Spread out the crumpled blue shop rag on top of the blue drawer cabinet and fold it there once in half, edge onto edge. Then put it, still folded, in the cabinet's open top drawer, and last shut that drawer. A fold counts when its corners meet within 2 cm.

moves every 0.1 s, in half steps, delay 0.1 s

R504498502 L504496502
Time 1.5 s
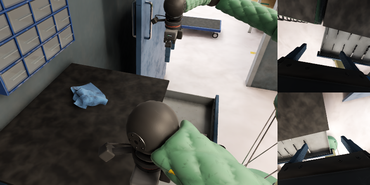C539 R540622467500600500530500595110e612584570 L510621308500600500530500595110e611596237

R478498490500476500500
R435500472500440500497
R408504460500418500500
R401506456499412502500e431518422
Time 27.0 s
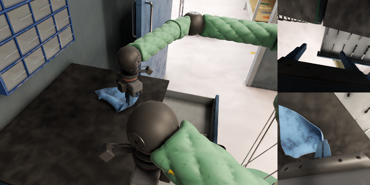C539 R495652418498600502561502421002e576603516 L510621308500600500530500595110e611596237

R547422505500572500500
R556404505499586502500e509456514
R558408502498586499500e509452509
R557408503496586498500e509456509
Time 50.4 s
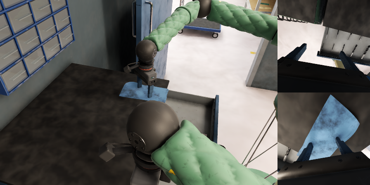C539 R514661450500600500453500588076e593592549 L510621308500600500530500595110e611596237

R521438507505472507500
R531416510509452514516
R536410513510446515500
R536412513510446515508e522454514
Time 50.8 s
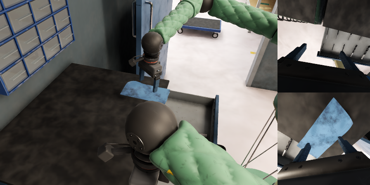C539 R518648452492600504434492575092e598582553 L510621308500600500530500595110e611596237

R533416511510446515500e521454511
R525432509510456512500
R516460504506474506500
R508484502
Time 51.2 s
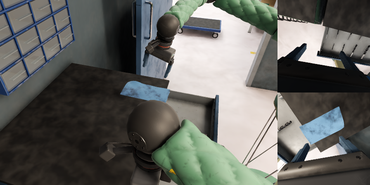C539 R524632453480598506414480546100e603574557 L510621308500600500530500595110e611596237

R502494501500498500500
hold
hold
hold
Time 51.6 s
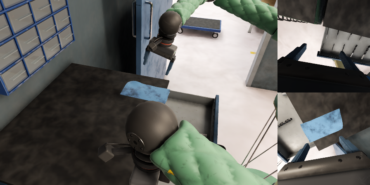C539 R524631453480598506413480544100e603574557 L510621308500600500530500595110e611596237

hold
R527520487509496521487
R551544473519492542474
R562550465522490548500
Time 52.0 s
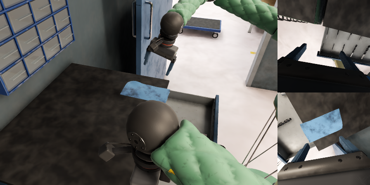C539 R528635451470595510415469541088e604572557 L510621308500600500530500595110e611596237

R563546463522490548483e480488469
R560546464522490548500e470494459
R560550464522490548490e459502446
R550552470520492543500e452512438
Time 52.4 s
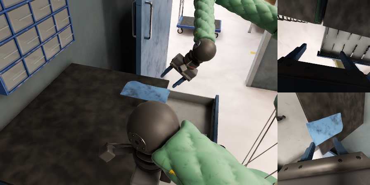C539 R541646443437575521430434527051e599570549 L510621308500600500530500595110e611596237

R535558478517492536500e451526440
R503564495509496521500e462540461 L504496502
R475564509e476544485
R457538518
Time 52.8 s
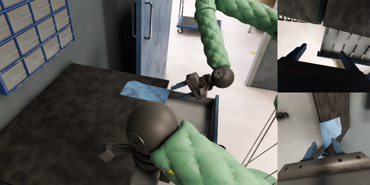C539 R544659440422557525445418517050e592576541 L510621308500600500530500595110e611595237

R457512518500500500475
R471492512
R491488504500500500460
R500488500500500500464
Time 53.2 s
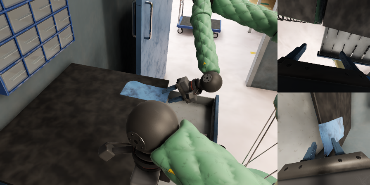C539 R536662443422557525445418517031e592577543 L510621308500600500530500595110e611596237

R502490501
R504496502
R501498503
hold
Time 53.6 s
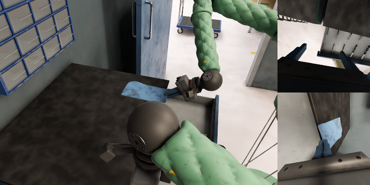C539 R536661442422557525446418517005e592577543 L510621308500600500530500595110e611596237

R504500502
hold
hold
R508468502494500477500
R512434499486500454500e534460534
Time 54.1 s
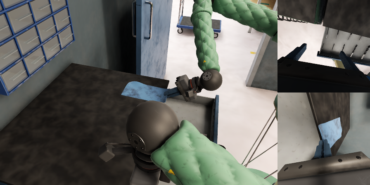C539 R536660442423559525444419517004e594575544 L510621308500600500530500595110e611596237

R514412499483500448500e538454534
R517408498483500448500e532466526
R516408495484500453500e522476518
R511400497484500458500e517478511
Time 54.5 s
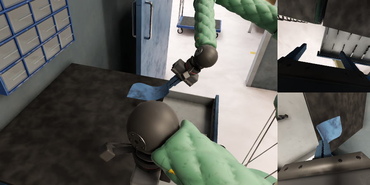C539 R539642442451585516418448525003e602566551 L510621308500600500530500595110e611596237

R510398498485500460500e512480504
R511398501487500461500
R512402499489500462500
R510410498490500468500
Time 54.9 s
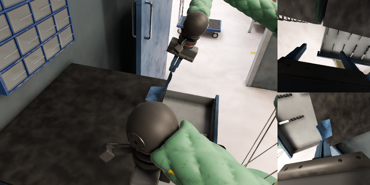C539 R540621441478597507407477529003e605561553 L510621308500600500530500595110e611596237

R508438498493500478500
R504472500497500489500e491496486
R504490502e492500489
hold
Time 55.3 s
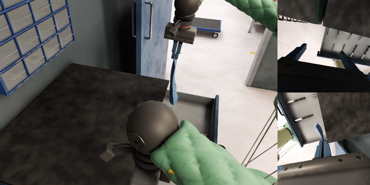C539 R541610441492600502405492530003e605559551 L510621308500600500530500595110e611596237

hold
hold
hold
hold
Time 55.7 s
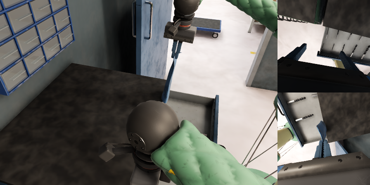C539 R541610441492600502405492530003e605559551 L510621308500600500530500595110e611596237

R504500502
hold
hold
hold
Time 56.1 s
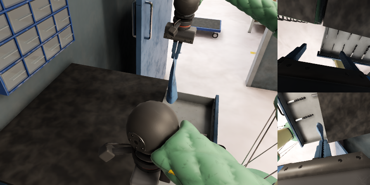C539 R541610441492600502405492530003e605559552 L510621308500600500530500595110e611596237

hold
hold
hold
hold
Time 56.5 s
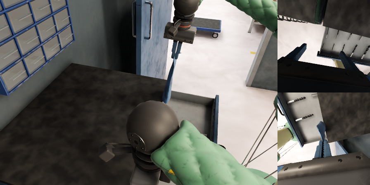C539 R541610441492600502405492530003e605559552 L510621308500600500530500595110e611596237

hold
hold
hold
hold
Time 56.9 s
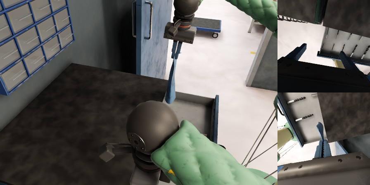C539 R541610441492600502405492530003e605559552 L510621308500600500530500595110e611596237

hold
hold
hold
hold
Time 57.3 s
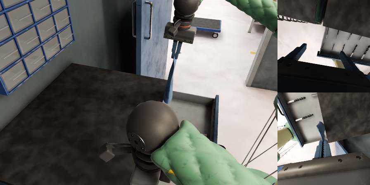C539 R541610441492600502405492530003e605559552 L510621308500600500530500595110e611596237

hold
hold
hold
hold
